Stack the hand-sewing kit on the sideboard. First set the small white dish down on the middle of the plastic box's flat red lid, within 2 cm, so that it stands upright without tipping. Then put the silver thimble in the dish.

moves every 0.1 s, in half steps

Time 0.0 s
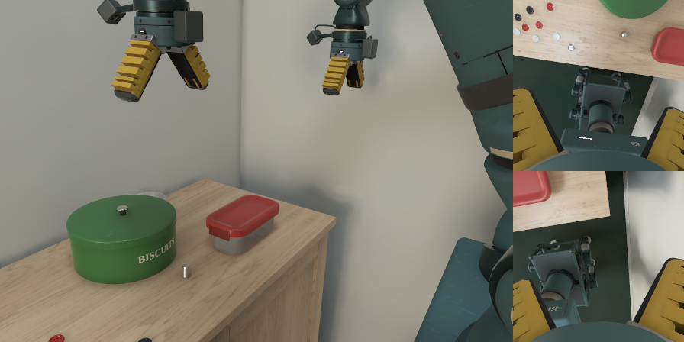C520 R546530465500600500555500584087e609451417 L470520386500600500555500584087e514455316

R500500500500500500460
R492504500500502500460
R476512502499506501460
R455524504499514504500
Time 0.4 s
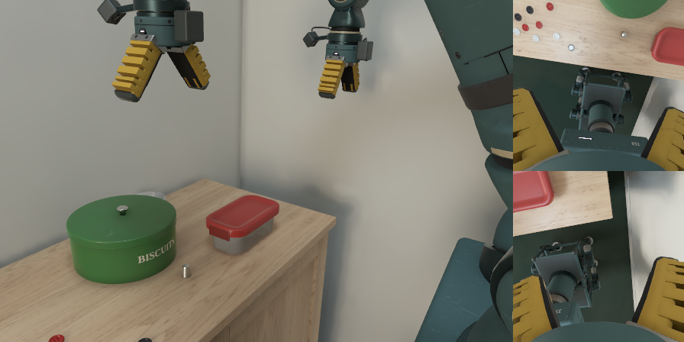C520 R542531465499600499558501582070e607452418 L470520386500600500555500584087e514455316

R431536506499522507460
R415544505497528509473
R408546507496532510500
R408548507495534511500
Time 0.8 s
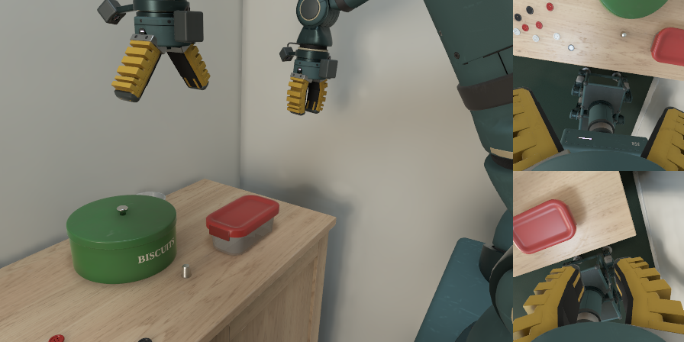C520 R524541467493600498574507567032e594456424 L470520386500600500555500584087e514455316

R413546508495534511500
R415544508498536511500
R417542507498536511500
R420540507498534511500
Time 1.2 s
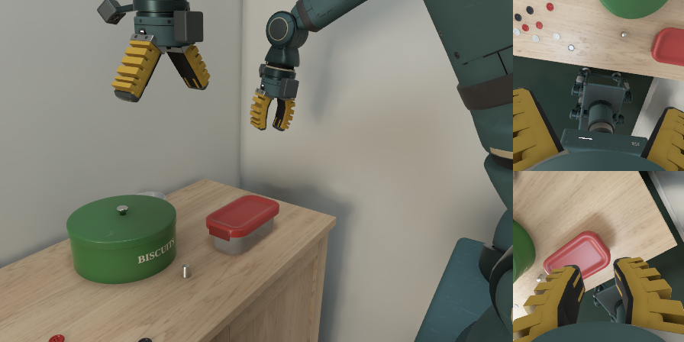C520 R506550468485599498588515546032e579464429 L470520386500600500555500584087e514455316

R420542507496534513500
R420542507496536513500
R420540507496536510500
R417542507496536510500
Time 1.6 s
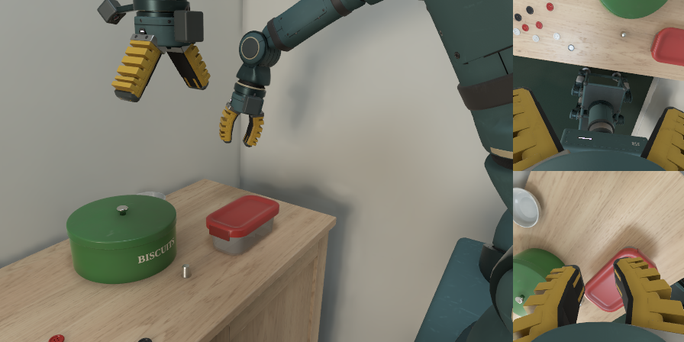C520 R488560469477597500595523520032e566473431 L470520386500600500555500584087e514455316

R415542508498534511500
R413544508498534511500
R410546508498534511500
R408552507498534511500
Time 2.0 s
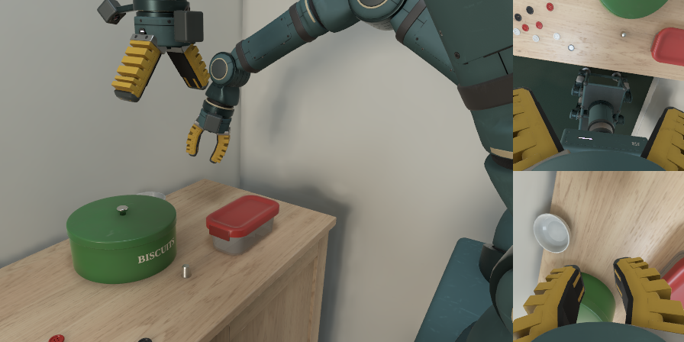C520 R469570471470595504595530495032e551485430 L470520386500600500555500584087e514455316

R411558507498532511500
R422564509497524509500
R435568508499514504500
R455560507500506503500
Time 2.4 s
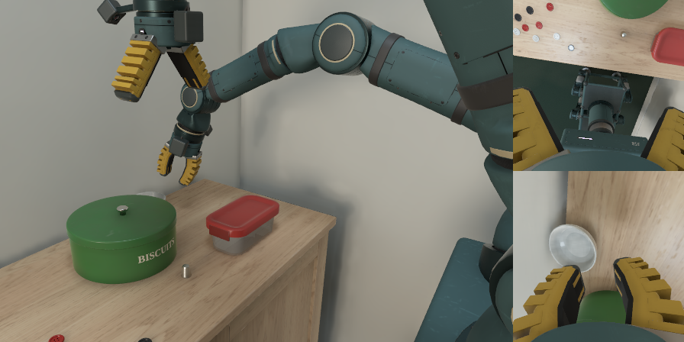C520 R453584472467594507592534480032e538505429 L470520387500600500555500584087e514455316

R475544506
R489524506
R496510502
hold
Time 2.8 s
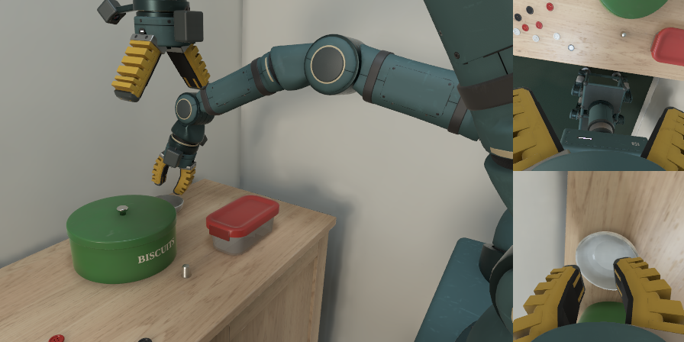C520 R450589473466594507592535480032e535514429 L470520386500600500555500584087e514455316

hold
R503498500
R517496497500496500500
R532496492500490500500
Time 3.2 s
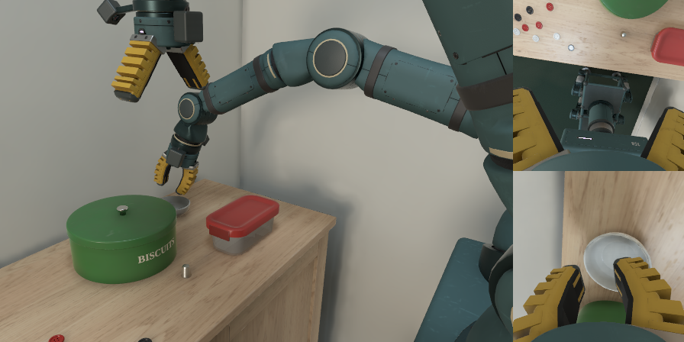C520 R453588472466594507592535482032e536511429 L470520386500600500555500584087e514455316

R555494486500482500500
R569494479500478500500
R559496484500484500500
R539502487500492500500
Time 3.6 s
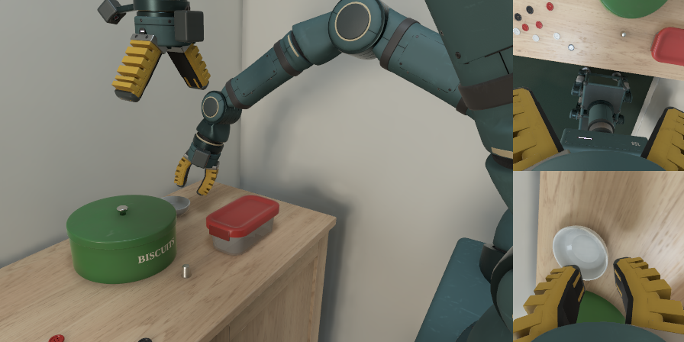C520 R465587469465593503593535494032e544498433 L470520386500600500555500584087e514455316

R520504494
R504500498499498499500
hold
R499500501500500500500
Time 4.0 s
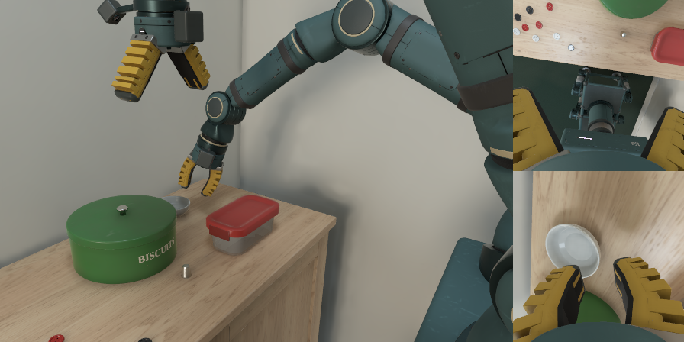C520 R467587468465594502594535495032e546496433 L470520387500600500555500584087e514455316

R500502500
hold
hold
R496508502
R492520500
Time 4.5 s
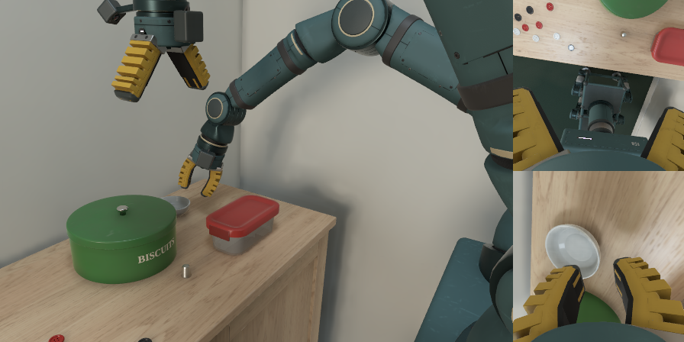C520 R466588469465594502593535495032e546497433 L470520386500600500555500584087e514455316

R487534502
R484540502
R486540500
R486534500
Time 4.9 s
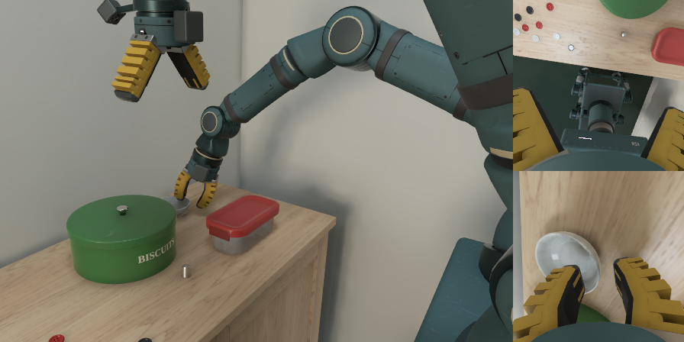C520 R463596469465594502594535495032e542504434 L470520386500600500555500584087e514455316

R490524502
R494518500
R497510500
hold
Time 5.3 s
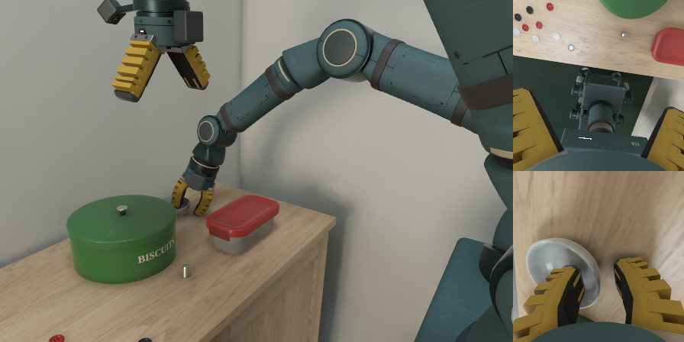C520 R462601469465594502594535495032e541508434 L470520386500600500555500584087e514455316

hold
R500498500500500500468
hold
hold
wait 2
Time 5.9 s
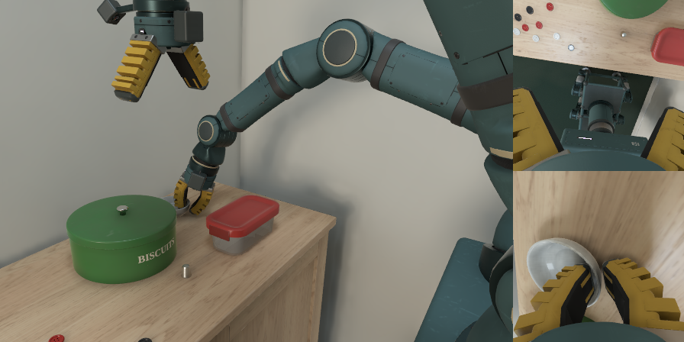C520 R462600469465594502593535495011e541508434 L470520386500600500555500584087e514455316

hold
R500502500
hold
hold
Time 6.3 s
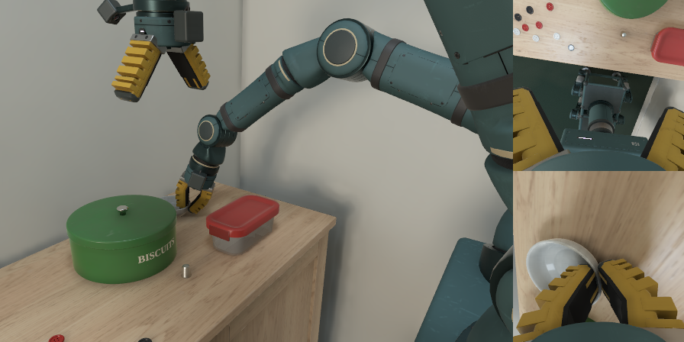C520 R462600469465594502593535495002e541508434 L470520386500600500555500584087e514455316

hold
R506488497
R514468491
R526440484
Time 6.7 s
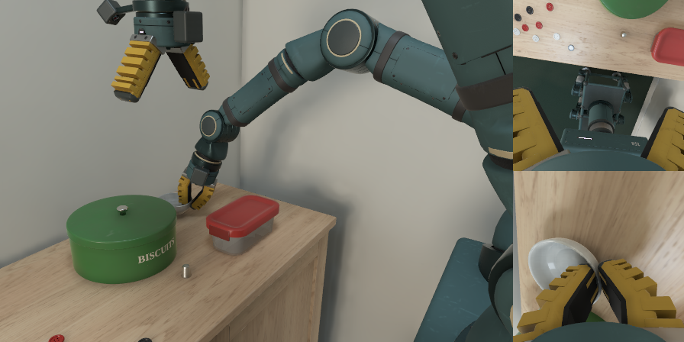C520 R464596468465594502593535495001e542504434 L470520387500600500555500584087e514455316

R537422475
R550418467
R565424460
R579444454
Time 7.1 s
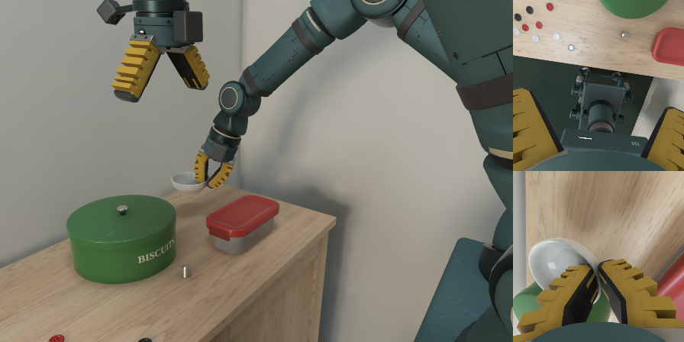C520 R476579460465593502593536495001e552484430 L470520386500600500555500584087e514455317

R586466446
R593484442
R594496440
R587508445
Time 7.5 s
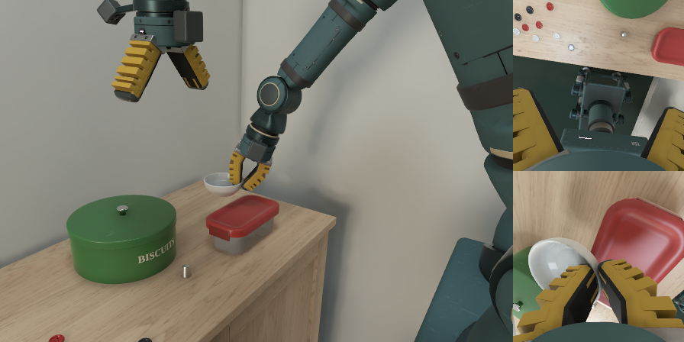C520 R496576448465593502593536495001e565469425 L470520386500600500555500584087e514455317

R575516452
R550526470
R521528487
R506520497
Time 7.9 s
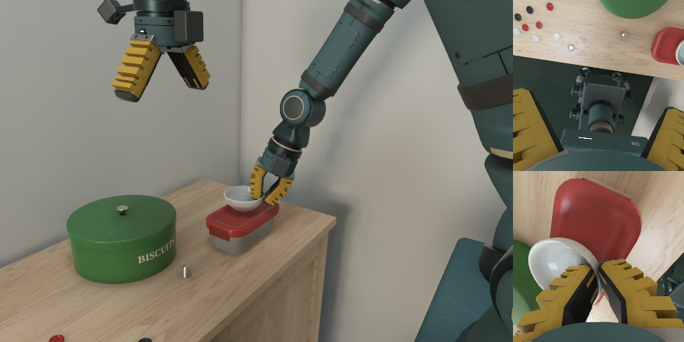C520 R505581442465594502593535495001e568466425 L470520386500600500555500584087e514455316

hold
hold
hold
hold
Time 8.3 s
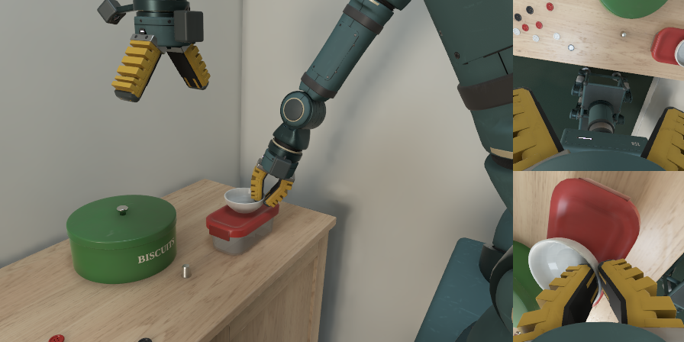C520 R505582442465594502594535495001e568467425 L470520386500600500555500584087e514455316

R500504500
R500508500
R500508500
R500508500
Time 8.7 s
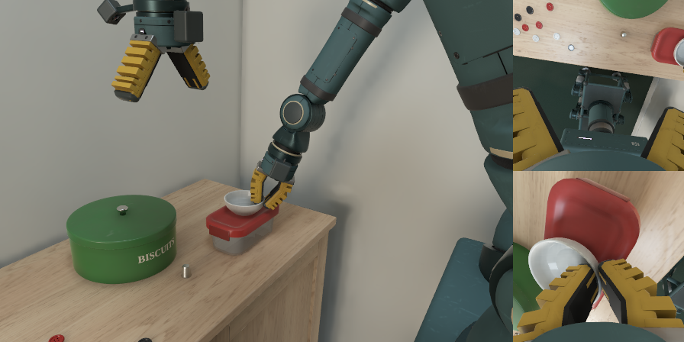C520 R505583442465594502594535495001e567468426 L470520386500600500555500584087e514455316

R500510500
R500510500
R500498500
hold
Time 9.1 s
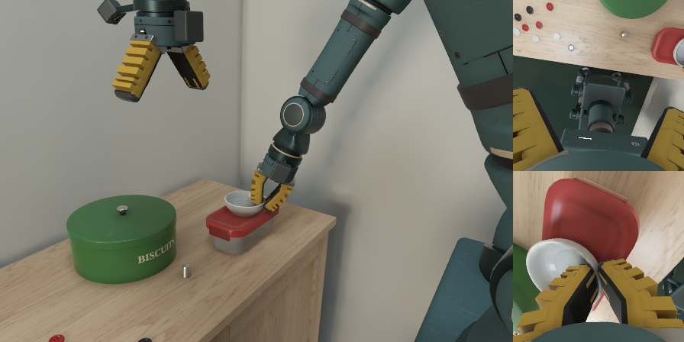C520 R505584442465594502593535495001e567468426 L470520387500600500555500584087e514455316

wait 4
R500500500500500500511
hold
hold
hold
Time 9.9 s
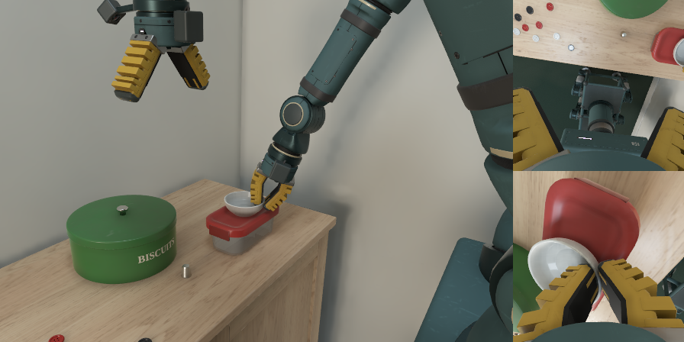C520 R505584442465594502594535495001e567468426 L470520386500600500555500584087e514455316

hold
hold
R501498499
R506488500
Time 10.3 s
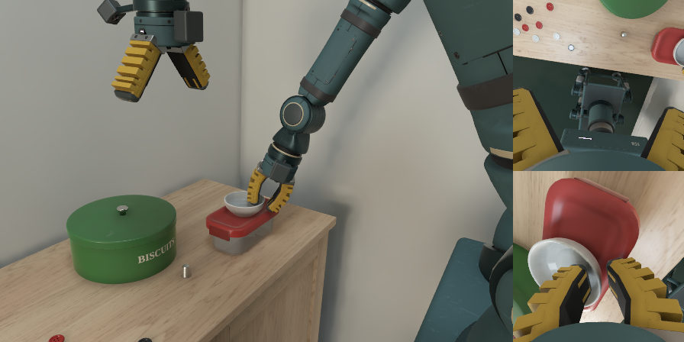C520 R505584442465594502594535495019e567468426 L470520386500600500555500584087e514455316

R510474501
R517454502
R523440502500500500511
R528436505
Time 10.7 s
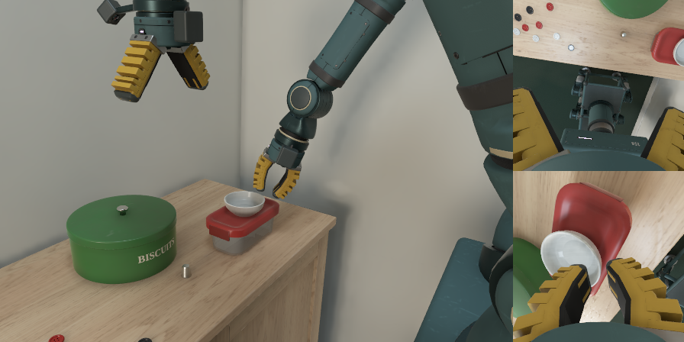C520 R509575443465594502593535495019e574462423 L470520386500600500555500584087e514455317

R529438508
R520454508
R511472505
R506488503
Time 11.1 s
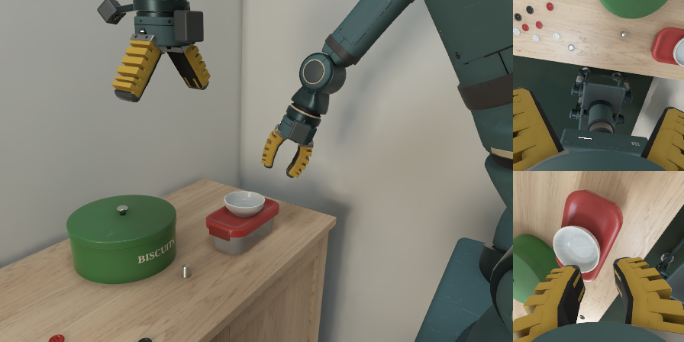C520 R514564444465594502593535495032e583457420 L470520386500600500555500584087e514455317

hold
hold
R501500501500498500540 L500502500500500500460
R509492505503490497540 L502516504501500501460
